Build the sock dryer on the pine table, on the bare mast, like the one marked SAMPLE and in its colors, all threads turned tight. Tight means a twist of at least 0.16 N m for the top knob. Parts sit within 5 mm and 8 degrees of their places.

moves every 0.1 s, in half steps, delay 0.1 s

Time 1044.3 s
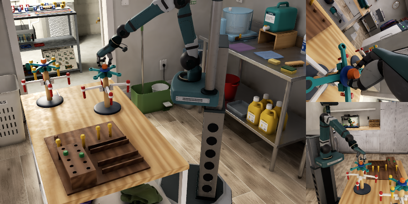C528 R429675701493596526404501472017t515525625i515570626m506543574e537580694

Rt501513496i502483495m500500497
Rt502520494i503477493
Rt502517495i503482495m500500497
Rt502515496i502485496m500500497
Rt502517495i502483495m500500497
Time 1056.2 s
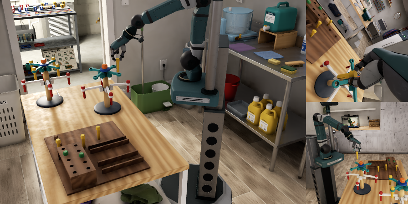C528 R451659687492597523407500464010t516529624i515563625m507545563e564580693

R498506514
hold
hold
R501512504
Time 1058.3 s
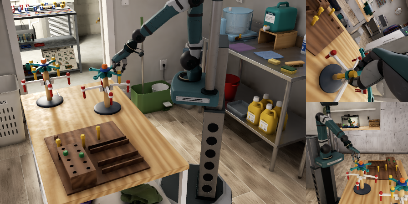C528 R451680690492597524406501466013t516527625i515565626m507545564e554579693

Rt500495500m500499507
Rm500498508
Ri500501500m499499506
Rm499500504
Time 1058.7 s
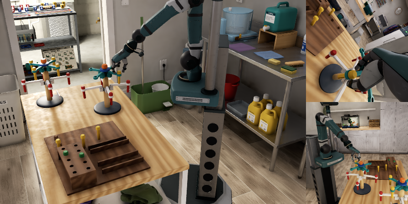C528 R451680690492597524406501466022t515521625i515572626m507543571e554579693

hold
hold
R500476498
R500458490498500498500
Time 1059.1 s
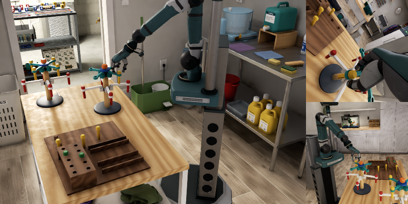C528 R451678690492597524406501466022t515521625i515573626m506544574e555579693

R502478455492498499500
R502518416486494498500
R501546392483494497500
R500554386481494495500
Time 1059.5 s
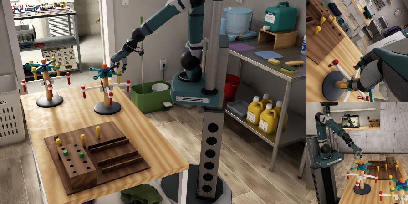C528 R451679676493598516407499463022t515521625i515573626m506544574e553579693

R498558385481496495500
R494558383481496495500
R484560383481498495500
R476560384481502495500
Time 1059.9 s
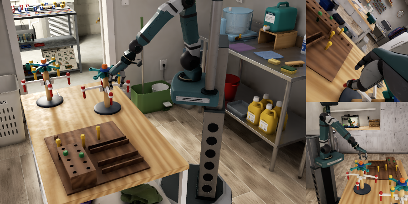C528 R449691653496600504408498461022t515521625i515573626m506544574e538580688

R466560386481504493500
R458558390481506493500
R451558395483510493500
R446558402483512493500
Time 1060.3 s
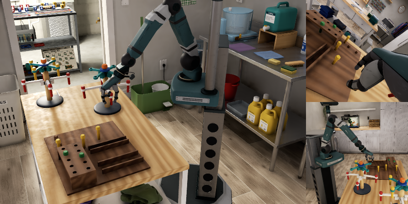C528 R440703631502600491406498466022t515521625i515573626m506544574e520587676

R445560408484512493500
R449558418485510495500
R463554437489508496500
R477544459491506497500
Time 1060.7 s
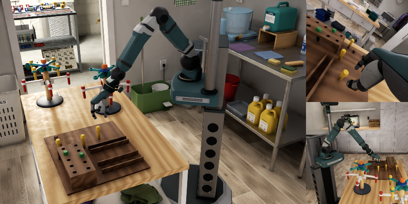C528 R430715614506598482404501472022t515521625i515573626m506544574e506599665

R488526480
hold
hold
hold
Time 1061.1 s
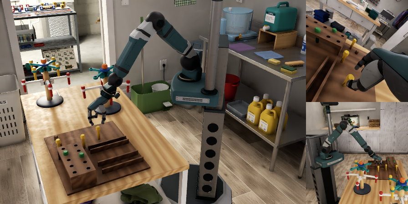C528 R429718611506598480403500474022t515521625i515573626m506544574e503601663

R498516500
R498530500
R500534502
R500528502
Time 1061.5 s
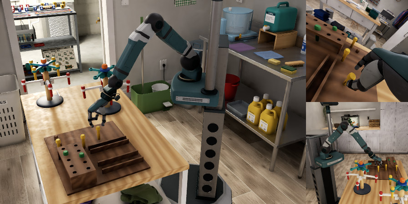C528 R429723611506598480403500474022t515521625i515573626m506544574e501604662

R500518502
hold
hold
Rt500506500i500494500
hold
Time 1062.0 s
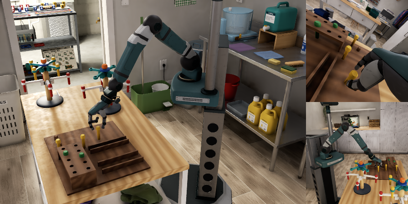C528 R429725611506598480403500474022t515521625i515572626m506544574e500605661

Ri500494500
Rt500505500i500494500
Ri500494500
Rt499505500i500493500
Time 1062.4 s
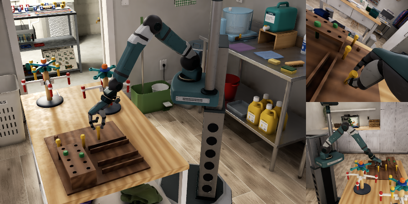C528 R429725611506598480403500474011t516528625i515565626m506544574e500605661

Rt500502499i500497499
Rt500506498i501494498m500500499
Rt501508497i501492497m500500497
hold
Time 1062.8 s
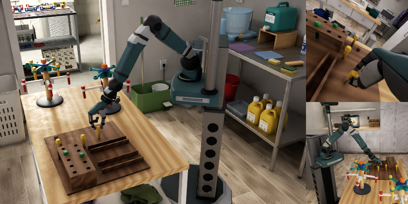C528 R429725611506598480403500474009t515529624i516562626m506544573e500605661

Rt501509498i501492498m500500497
Rm500500497
Rm500500497
R500496500
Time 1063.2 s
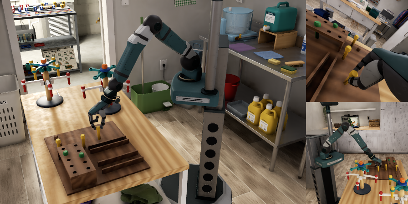C528 R429725611506598480403500474009t516529624i515562626m506544569e500605661

R500474500m500500497
R500446500
R500414502m500500497
R501392508500502500500
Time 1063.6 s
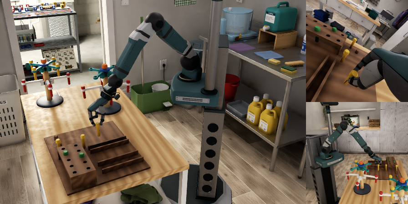C528 R429715611506598480403500474009t516529624i515562626m506544566e504600664

R504386532500506498500t500508498m500500497
R506394560500510498500
R509410584500514500500
R509424598500516500500
